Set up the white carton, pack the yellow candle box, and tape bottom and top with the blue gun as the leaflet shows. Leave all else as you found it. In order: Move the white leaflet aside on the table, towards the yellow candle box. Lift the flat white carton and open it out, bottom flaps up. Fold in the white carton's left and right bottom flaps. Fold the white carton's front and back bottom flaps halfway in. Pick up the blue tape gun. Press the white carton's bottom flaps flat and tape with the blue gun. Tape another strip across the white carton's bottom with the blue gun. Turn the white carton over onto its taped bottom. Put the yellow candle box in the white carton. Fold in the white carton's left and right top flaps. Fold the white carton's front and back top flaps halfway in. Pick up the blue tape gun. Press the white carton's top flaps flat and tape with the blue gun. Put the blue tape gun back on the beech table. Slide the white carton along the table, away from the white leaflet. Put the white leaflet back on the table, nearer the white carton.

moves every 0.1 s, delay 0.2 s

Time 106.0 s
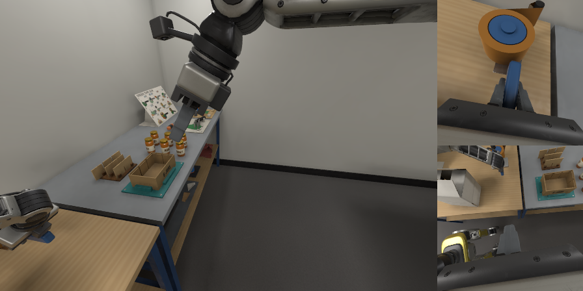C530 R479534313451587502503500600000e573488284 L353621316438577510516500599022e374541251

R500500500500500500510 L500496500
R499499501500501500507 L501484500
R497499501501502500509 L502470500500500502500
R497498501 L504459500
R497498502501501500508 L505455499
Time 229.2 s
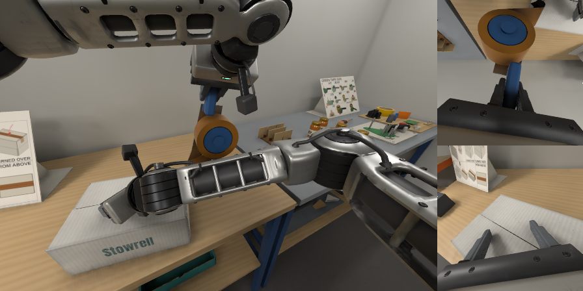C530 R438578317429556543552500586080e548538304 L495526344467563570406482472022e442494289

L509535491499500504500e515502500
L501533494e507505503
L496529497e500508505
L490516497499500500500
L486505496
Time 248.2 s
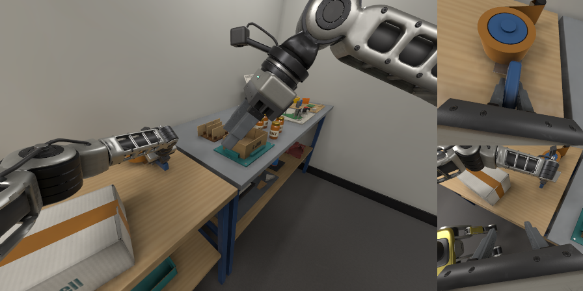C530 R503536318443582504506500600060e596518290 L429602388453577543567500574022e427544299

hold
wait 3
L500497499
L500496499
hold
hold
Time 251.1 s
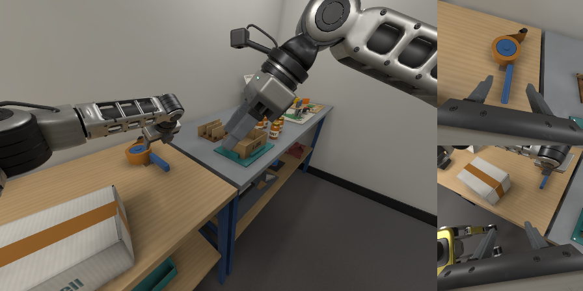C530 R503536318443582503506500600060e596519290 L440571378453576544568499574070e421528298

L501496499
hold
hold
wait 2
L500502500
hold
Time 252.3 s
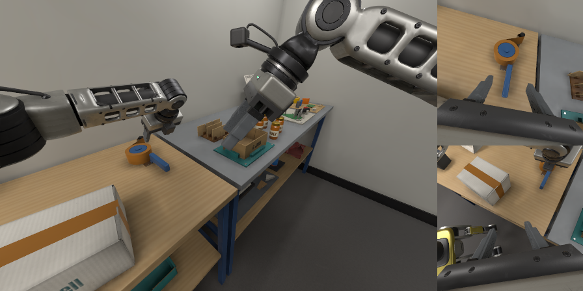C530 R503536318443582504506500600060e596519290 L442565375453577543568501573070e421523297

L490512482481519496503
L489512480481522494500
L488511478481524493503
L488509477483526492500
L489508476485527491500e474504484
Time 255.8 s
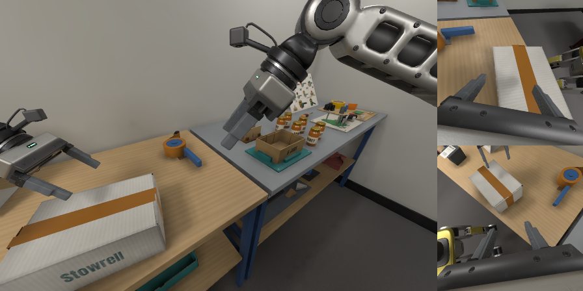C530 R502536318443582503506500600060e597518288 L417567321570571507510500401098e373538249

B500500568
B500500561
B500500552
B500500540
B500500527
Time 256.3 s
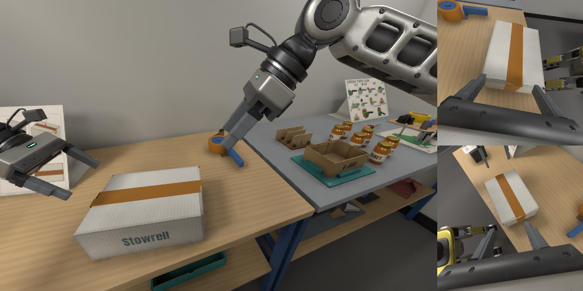C530 R502536318443582503506500600060e597518288 L417567321570571507510500401098e373538248

R501500500 L501500501 B500500512
L502500501
hold
hold
R500500500
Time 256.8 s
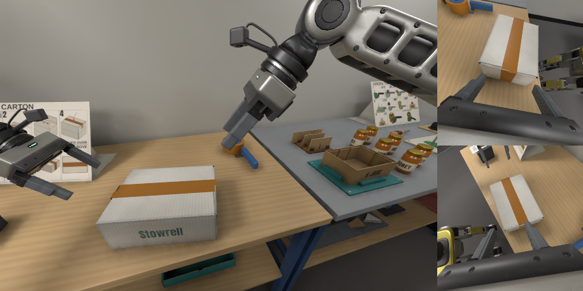C530 R502536318443582504506500600060e595518290 L418567321570571507510500401098e372538246

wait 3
L502520501
L503540502
L503548502
L505546502
L514541502
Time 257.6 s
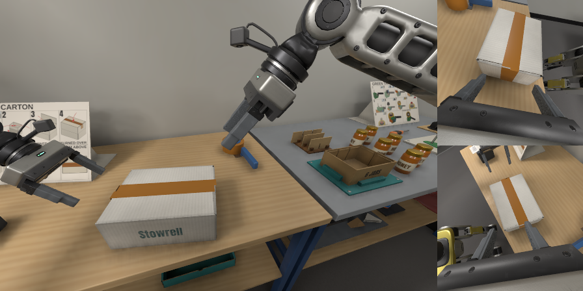C530 R502536318443582504506500600060e595519290 L419578322570571507510500401098e372541246

L523534502
L523520502
L520507501
L518500501
L519499500500499500500
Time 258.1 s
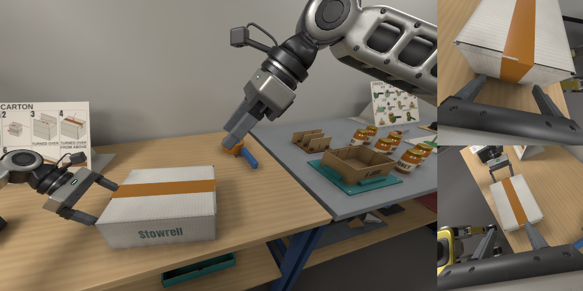C530 R502536318443582504506500600060e595519290 L427594323571570507510500401098e374545249

L522499500
L525500500500498500500e502499506
L527500501500498500500e503498509
L527499501500498500500
L529500501500498500500
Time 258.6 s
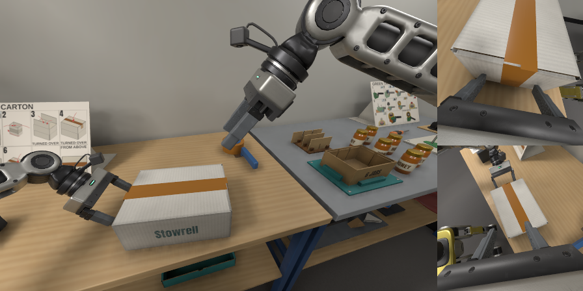C530 R502536318443582504506500600060e595519290 L440595323570571509513500401098e375545252

L529500502500498500500
L529500502500498500500
L529500502500498500500
L529500501500498500500
L529500502500498500500
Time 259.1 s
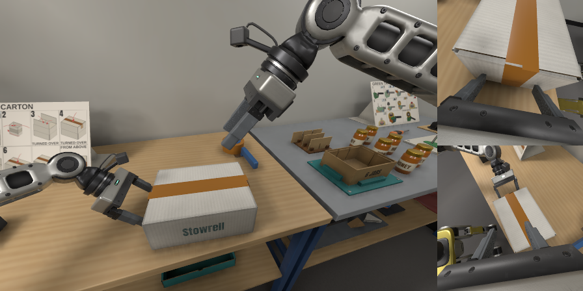C530 R502536318443582504506500600060e595518290 L455595324570571511516500401098e378547259

L529500502500498500500
L529500503500497500500
L529500503e511501517
L529500503501498500500e512499518
L529500504501498500500
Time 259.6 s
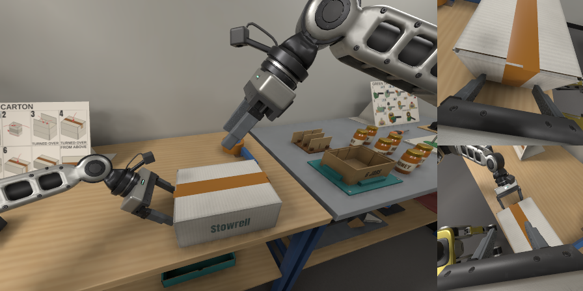C530 R502536318443582504506500600060e595518290 L469595325569571514520500402098e382549266

L529499504500498500500
L529500504500498500500
L528500504500497500500
L527500504
L524500504500498500500
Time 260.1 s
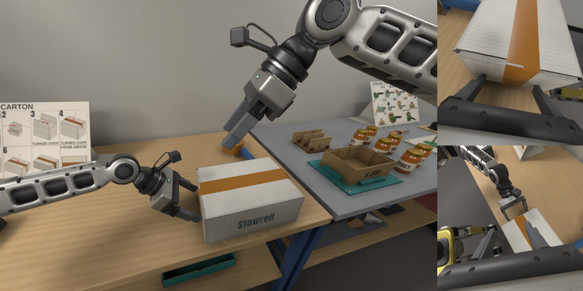C530 R502536318443582504506500600060e595518290 L485594327568571517524500403098e389549276

L519500503
L513499502e508497508
L500498499
L487497497
L480496495
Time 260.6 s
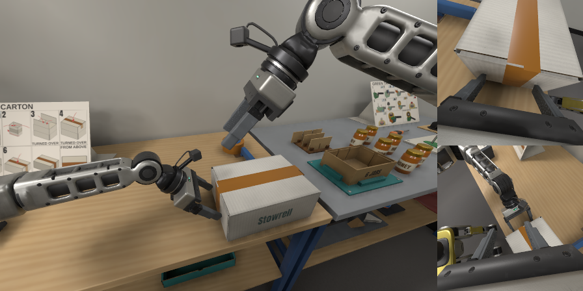C530 R502536318443582504506500600060e595518290 L497594329568571519527500404098e397549283

L481496495
L488497497
hold
hold
hold
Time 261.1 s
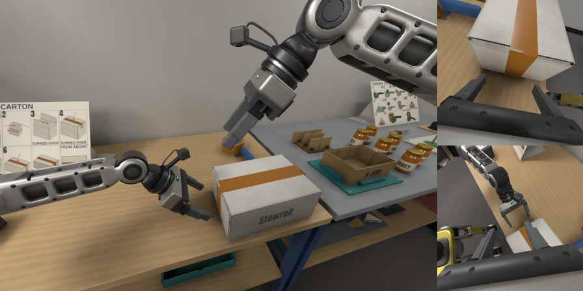C530 R502535318443582504506500600060e595518290 L489592327568571519527500404098e391548278

L500500500500499500500
R502500501 L500499500
R513500509498504503500 L498496499
R525500518496508507497 L496492499
R534501524495511510500 L496490498
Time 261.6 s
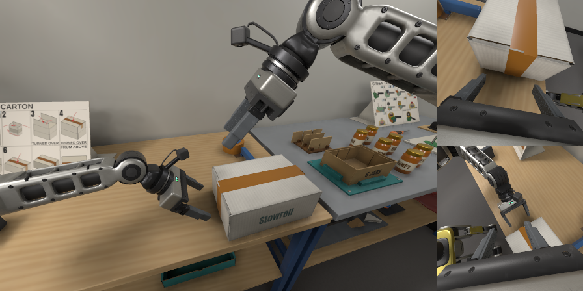C530 R503535318442582504506500600060e596518290 L489592327568571519527500404098e391548278

R539502527494512510500 L496491498
R543503529494513510500e524516481 L495491498
R546504530495514511500e523514479 L495490498
R549505529495514511500e522513477 L496490498
R551507529495514510496 L496491498
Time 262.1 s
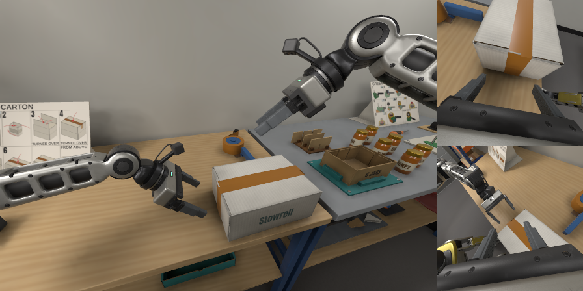C530 R526537334428569511529515594057e610529280 L486587326568571519527500404098e388546276

R551507528496515509500 L495490498500499500500
R552508525497515509500 L495490498
R553508523497515509500 L496490498
R553509523497515508497 L496491498
R554509521497515507500e509504487 L495491498
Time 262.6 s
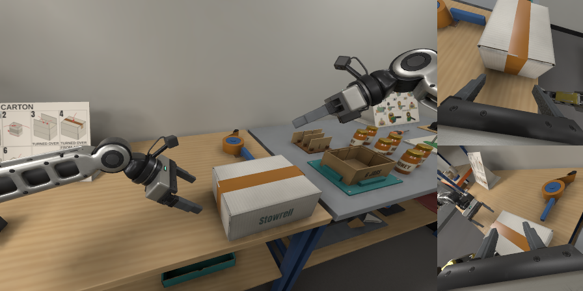C530 R554541349422557527550529582053e618535270 L484581325567571520528500404098e386543274

R555510519498515507500e508502488 L495490498
R556511517498515506500 L496490498
R556512516498516505500 L496491498
R557511514499516505500 L495490498
R558510511499516505496 L495490498
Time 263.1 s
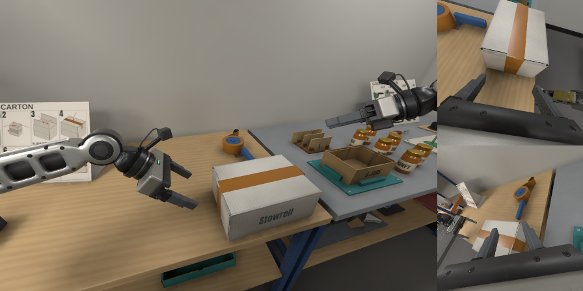C530 R584546360426549546566540563050e622537264 L481576324567571520528500404098e385541272

R559510509499516504500 L496490498500499500500
R558511508499516504500 L496491498
R554512506499515503500e501498499 L495490498
R550513504499514502500 L495490499
R545512502500513501500 L495490498
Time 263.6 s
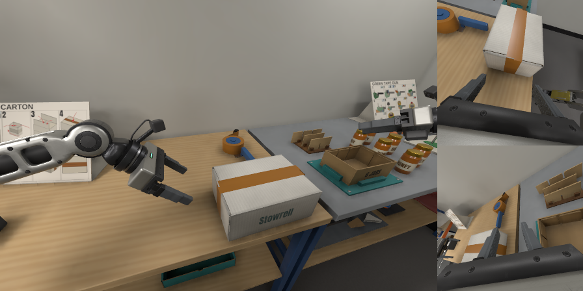C530 R613552365437544564577547543046e622539263 L479571323567571521529500404098e383540270

R537512501500511501497 L496491498
R521507501500506501497
R507502501
L500500500
hold
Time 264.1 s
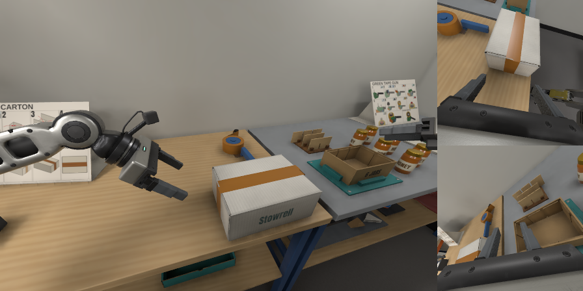C530 R631557366448543574582549529043e622540264 L477567322567571521529500404098e382538268

hold
hold
B500500502
B500500507
B501500515
B501500523
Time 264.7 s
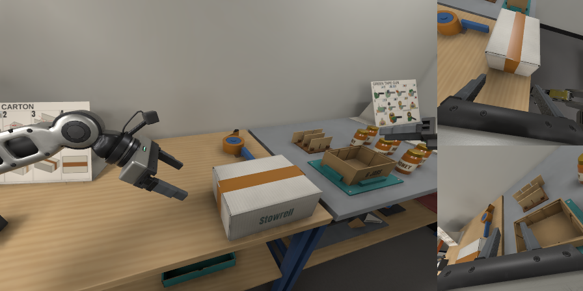C530 R631557366448543574582549529043e622540264 L477567322567571521529500404098e382538268

R499500501 L499500500 B501500531
R499500501 L499500500 B502500538
L499500500 B502500545
R499500501 B503500551
R499500500 B503500558
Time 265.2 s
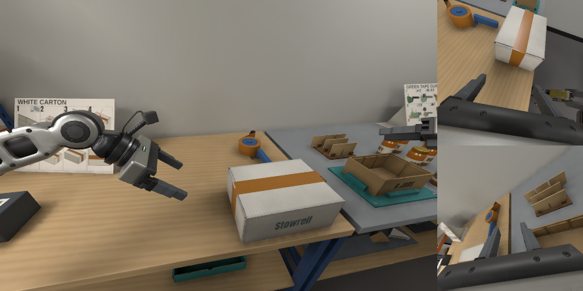C530 R631557366448543574582549529043e622540264 L477567322567571521529500404098e382538268

B503500563
R499500501 L499500500 B503500568
B503501572
L500500500500499500500 B503501576
B504500579
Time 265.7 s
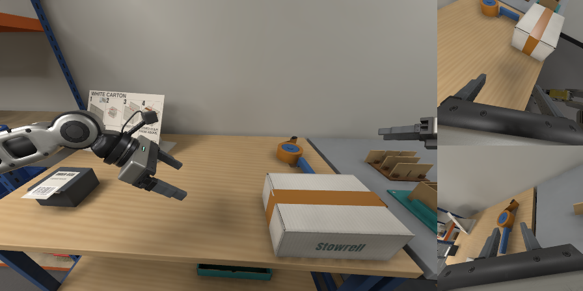C530 R630557366448543574582549529043e623540261 L476567322567571521529500404098e383538271

L500500500 B504500582
B504500583
R499500500 B504500583
B504500583
B503501582
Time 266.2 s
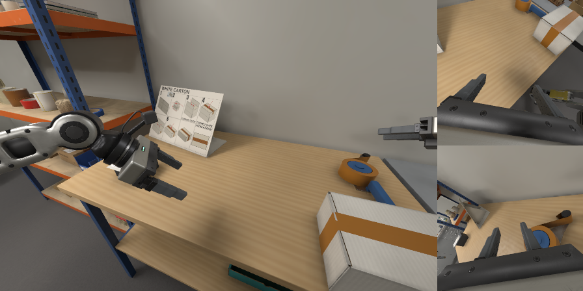C530 R630557366448544574582549529043e623540260 L476567322567571521530500405098e384538271

B503501580
B504500578
B504500575
B503500570
B503500566
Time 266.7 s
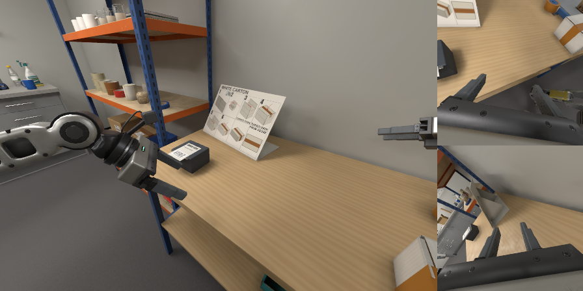C530 R630557366448544574582549529043e622540264 L476567322567571521530500405098e382538268

R501499499 B503500561
B502500555
B502500549
B502500542
R501500499 L501500500 B502500535
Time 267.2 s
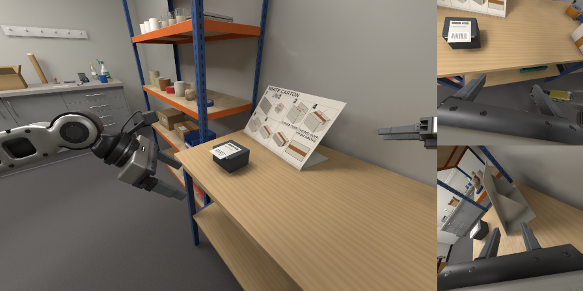C530 R630557366448544574582549529043e622540264 L476567322567571521530500405098e382538268

B501500528
R501500499 L501500500500501500500 B501500520
B501500512
R501501499 L501500500
hold
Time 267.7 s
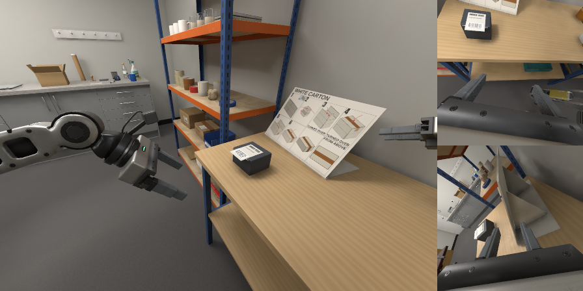C530 R631557366448543574582549529043e622540263 L477567322567571521529500404098e382538269

hold
hold
R499501502
R494506509500501500500
R488512518
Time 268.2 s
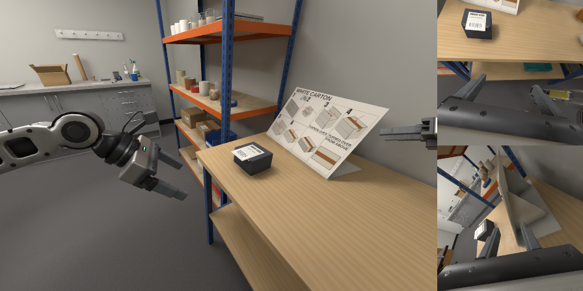C530 R631557366448543574582549529043e622540264 L477567322567571521529500404098e382538268

R486513520
R488511518
R490509515500501499500
R490509516
R489509516500500500500
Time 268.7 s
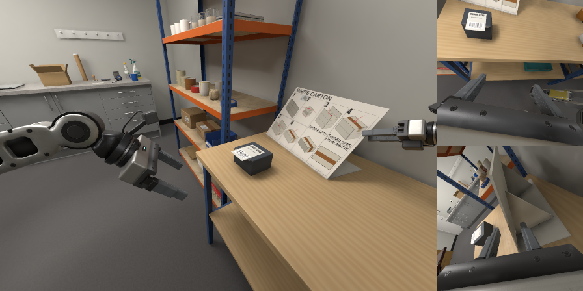C530 R625562374449544574583549528043e618542270 L477567322567571521529500404098e382538268

R490508515
R494505509
hold
hold
R501500499500500500487
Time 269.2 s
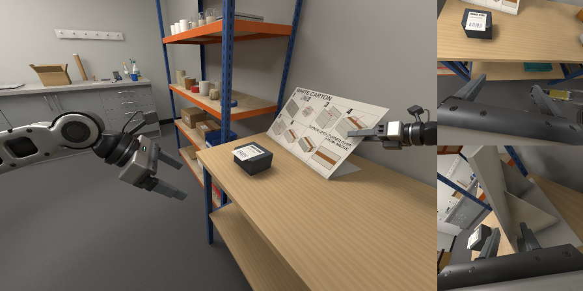C530 R620566381449544574583548528043e613543277 L477567322567571521529500404098e382538268

hold
hold
hold
R500500500500500500485
hold
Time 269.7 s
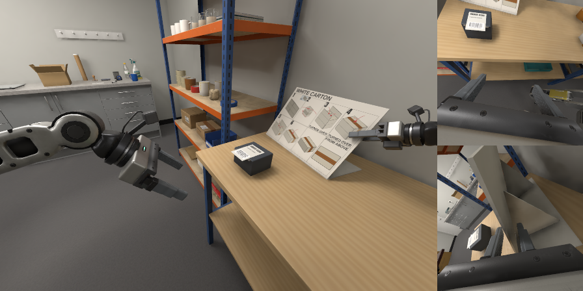C530 R620566381449544574583548528030e613543277 L477567322567571521529500404098e382538268

R500500500500500500485
hold
hold
hold
hold
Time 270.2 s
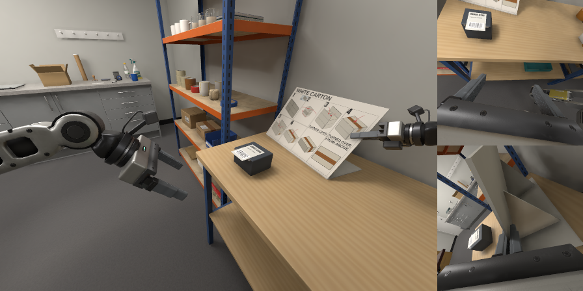C530 R620566380449543574582549528003e613543277 L477567322567571521529500404098e382538268

hold
hold
hold
R502501501
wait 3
R501498501
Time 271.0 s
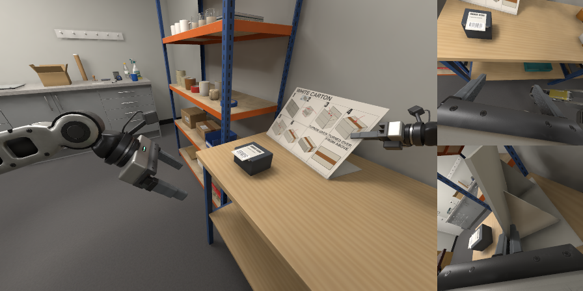C530 R621566381448543574582550528003e612543278 L477567322567571521529500404098e382538268

R501496501
R501494501
R500494500
R500495500
hold
hold
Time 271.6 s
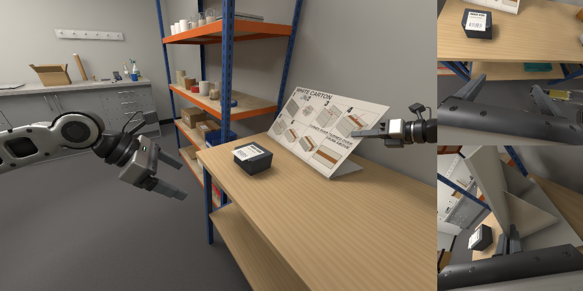C530 R621564381449545574583549528003e613542277 L477567322567571521529500404098e382538268

hold
hold
B495500500
B486500500
B475500500
B465500500
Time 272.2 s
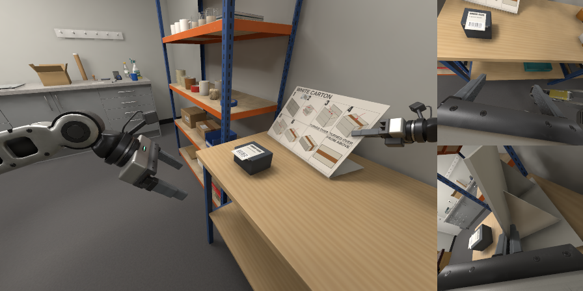C530 R621564381449544574583549528003e613542277 L477567322567571521529500404098e382538268

B456500500
B449500500
B442500500
R500498499502500501500 B438500501
B434500501
